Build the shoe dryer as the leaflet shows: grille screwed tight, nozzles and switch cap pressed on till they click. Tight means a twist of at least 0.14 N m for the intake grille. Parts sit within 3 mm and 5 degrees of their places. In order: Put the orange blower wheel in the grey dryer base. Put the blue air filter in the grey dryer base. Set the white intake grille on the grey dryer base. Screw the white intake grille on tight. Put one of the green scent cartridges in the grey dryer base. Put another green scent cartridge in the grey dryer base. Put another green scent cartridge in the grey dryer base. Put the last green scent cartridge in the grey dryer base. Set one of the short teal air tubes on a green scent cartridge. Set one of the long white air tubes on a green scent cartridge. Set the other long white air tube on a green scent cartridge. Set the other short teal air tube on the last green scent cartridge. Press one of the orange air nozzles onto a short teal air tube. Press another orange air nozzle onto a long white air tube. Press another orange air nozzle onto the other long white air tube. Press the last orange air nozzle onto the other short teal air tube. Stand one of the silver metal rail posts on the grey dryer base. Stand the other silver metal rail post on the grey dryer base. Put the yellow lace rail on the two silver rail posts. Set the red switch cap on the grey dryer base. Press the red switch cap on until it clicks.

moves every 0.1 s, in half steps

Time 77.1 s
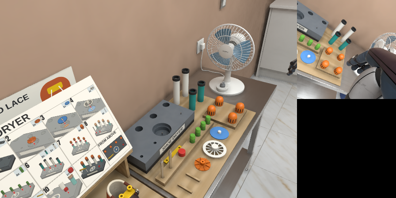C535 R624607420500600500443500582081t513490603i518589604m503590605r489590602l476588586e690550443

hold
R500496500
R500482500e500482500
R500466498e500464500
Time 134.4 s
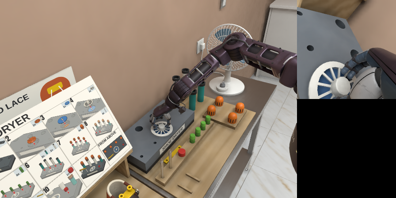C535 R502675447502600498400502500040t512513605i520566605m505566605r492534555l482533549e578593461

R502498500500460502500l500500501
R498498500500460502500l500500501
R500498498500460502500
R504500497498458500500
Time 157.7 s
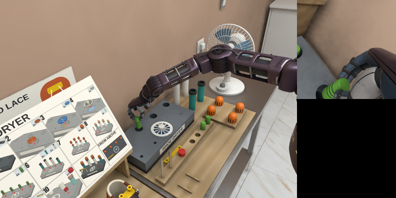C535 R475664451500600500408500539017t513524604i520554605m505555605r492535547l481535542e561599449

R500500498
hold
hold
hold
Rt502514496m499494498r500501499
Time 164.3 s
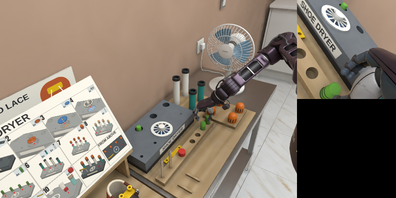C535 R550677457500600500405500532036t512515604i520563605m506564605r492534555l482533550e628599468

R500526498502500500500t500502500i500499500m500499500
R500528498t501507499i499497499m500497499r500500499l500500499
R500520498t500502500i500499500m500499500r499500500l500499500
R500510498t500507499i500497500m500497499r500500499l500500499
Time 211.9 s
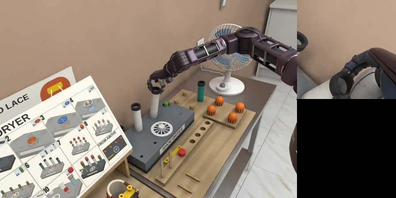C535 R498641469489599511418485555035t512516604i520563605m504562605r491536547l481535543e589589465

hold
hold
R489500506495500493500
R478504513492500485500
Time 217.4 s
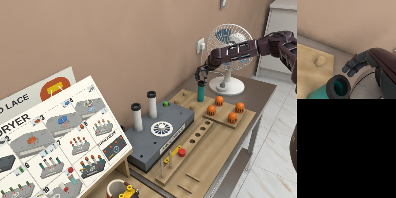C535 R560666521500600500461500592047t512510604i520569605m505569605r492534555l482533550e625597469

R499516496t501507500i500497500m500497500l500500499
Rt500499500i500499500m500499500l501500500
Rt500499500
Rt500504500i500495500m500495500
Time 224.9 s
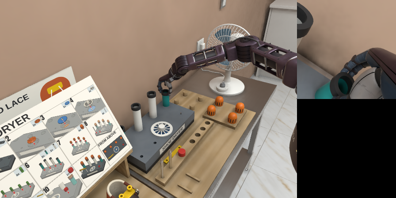C535 R509660493499600500428499570037t513513604i520563605m506563606r491536547l482535542e592598466

Rt500496500i500505500m500505500
R502498498t500496500i500507500m500507500r500500501l500500501
Ri500505500m500504500r500499504l500499502
Rt500499500i500502500r500499503l501498505
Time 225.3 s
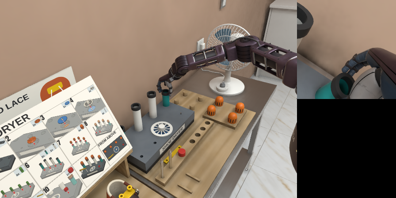C535 R509660493499600500428499570047t513509604i520569605m506569606r491535548l481535543e592598466

Rr500499505l500499503
Rr500500503
Rr500501503l500500501
Rr500500502l501500502
Rm499499499
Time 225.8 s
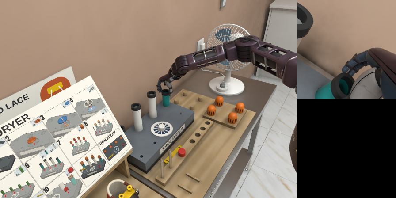C535 R509660493499600500428499570047t513509604i520569605m506569606r491535554l482533547e592598466

R502486498
R502464498r500499501l500500501
R523458493t500498500i500503500m500503500l500500501
R561470487
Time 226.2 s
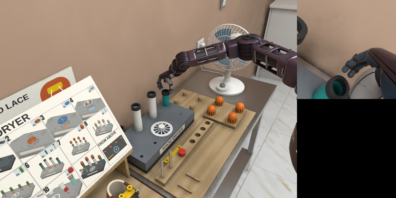C535 R511655493499600500428499570047t513509605i520570605m505569605r491534555l482533549e595596467

R593492484t500498500i500502500l500500501
R605512485
R605528483500498498500
R604538481
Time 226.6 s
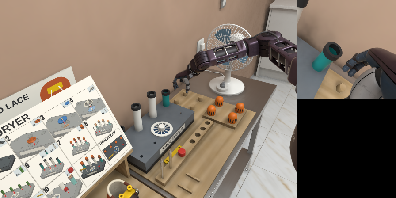C535 R532657490499600500428499570051t513508604i520572605m505571605r491534555l482533550e616597469

R602544481l501499500
R603546483
R603544483
R601544483e577496475
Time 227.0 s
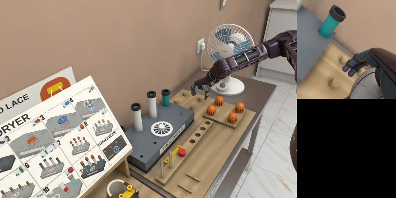C535 R554666487499600500428499569052t513507605i520572605m505571605r491534555l482533550e635596467

R579542486500498498500e557500477
R549542491
R521532495
R508516497
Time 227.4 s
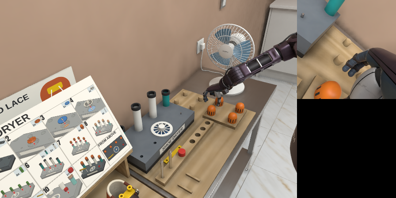C535 R566674485499600500427499569052t513507605i520572605m505571605r491534555l482532550e642597464

R500502498
hold
hold
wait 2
R496500499
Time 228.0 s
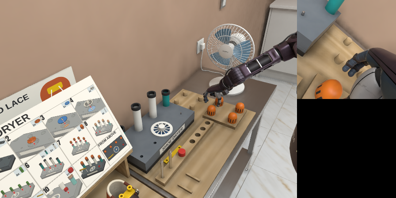C535 R567675485500600500427500569052t513507605i520572605m505571605r491534555l482532550e642597464

hold
hold
hold
R500514500500502500500
R500530502
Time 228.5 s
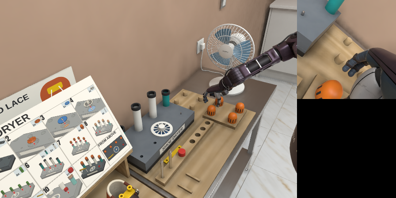C535 R567676485500600500428500569052t513507605i520572605m505571605r491534555l482532550e641597464

R500538500
R500540498t500504500i500496500m500496500
R500538498t500508500
R500530498t500503500
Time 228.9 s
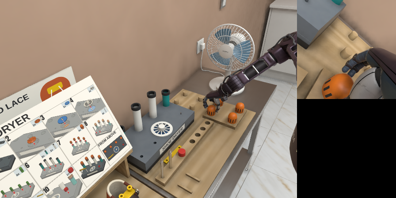C535 R567685485500600500428500569046t513511605i520569605m505569605r491534555l482532550e636598466

R500516498t501510499i499495499m500495499r500500499
R500506498t500498500i500499500m501500500r501500500
Ri500501500m500501500r500500501
Rt500499500i500496500m500496500r500500501
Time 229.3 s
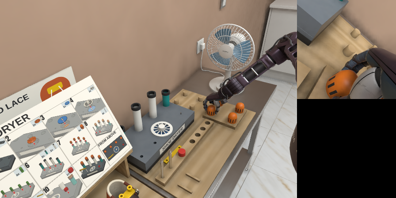C535 R567687485500600500428500569042t513512604i520567605m506567605r492534555l482532550e635599466

Rt499500500i500495500m500496500
Rt500501500m500496500
Rm500496500
Ri500501500m500496500
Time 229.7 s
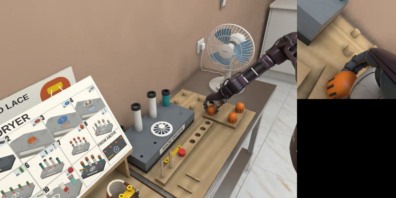C535 R567687485500600500428500569039t512511605i520563605m505563605r492533556l482532550e635599466

Rt500506500i500498500m500499500
Rt501518497i499492499m500494498r500500498l500501499
Rt502523495i499489498m500491497l500500498
Rm499490497r500500497
Rt502523494i499487497m499488496l501500498
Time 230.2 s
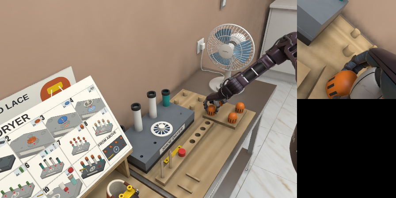C535 R567687485500600500428500569035t513515604i520562605m505562605r492533554l482533548e635599466

Rr500500498l501500498
Rt502523494m500487496r500500498
Rt502524494i498486497r500500498l500500498
R500494498t502525494r500500498
R500478498t502526493m500487496r500500498l500500498
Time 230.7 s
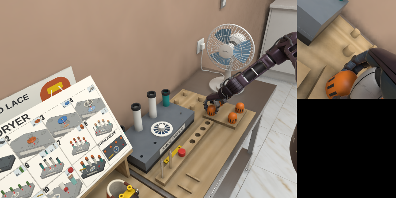C535 R567687485500600500428500569035t512514604i520562605m505562605r492533551l482533545e635599466

R495460497r500500498l500501498
R476444485500496500500t502527493i499486497r500501498
R454436474500494498500t502528492
R434438465500492498500m499486496l500501499
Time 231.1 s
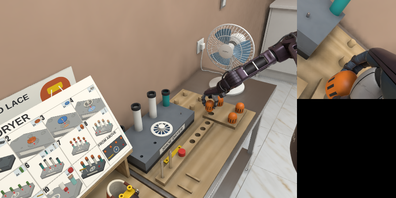C535 R562676483500600500427500568035t512514604i521561605m505562605r492534548l482534544e637597466

R421444459500488500500i498485496m499486495r500501499
R415450456500488500500t503529491
R414454454500488500500t504530491m500485495l500501500
R414454454500488500500i498484496r499501499e429492512
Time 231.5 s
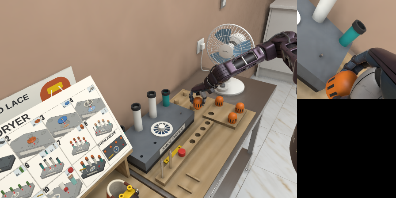C535 R544665474500600500421500561034t512514604i521561605m505562605r492535548l482535543e626598468

R415454456500488500500e425486509
R412454454500488500500e420486506
R412456452500488500500e421490501
R414454454500486502500e421486497
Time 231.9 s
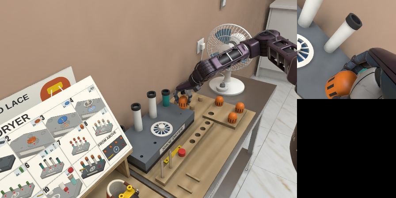C535 R528656465501600500416501555034t512514605i521561605m505561605r491535547l482535543e609595469

R412452454500486502500e420482490
R414454454500488502500e419482486
R414454452500488500500e418478480
R416454452500488500500
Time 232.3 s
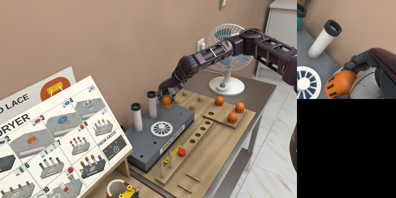C535 R507645454500600500411501545034t512514605i521561605m505561605r491535547l482535543e591591466

R414454454502488502500
R414454454500488502500
R414458452500488502500
R410472451500486502500
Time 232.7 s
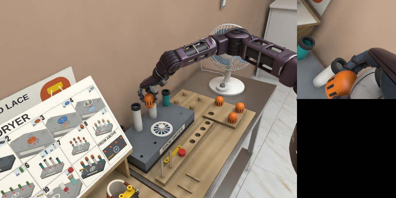C535 R488636445500600500407500537034t512514605i521561605m505561605r491535547l482535543e574587458

R410492451500486500500
R410516451502488500500
R412532452502488502500
R419540455500488502500
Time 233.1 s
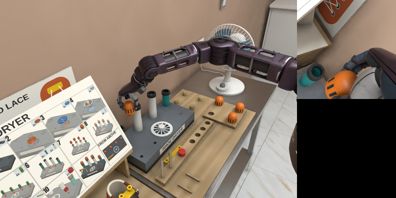C535 R468638434501600500404501528034t512514605i521561605m505561605r491535547l482535543e556590444

R430544462500490502500
R458544476e460528447
R484540490503498504500e485520478
R500522498
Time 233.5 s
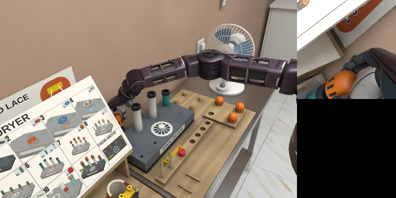C535 R458647429501600500403500523034t512514605i521561605m505561605r491535547l482535543e548596433

R502508500500500502500
hold
hold
hold
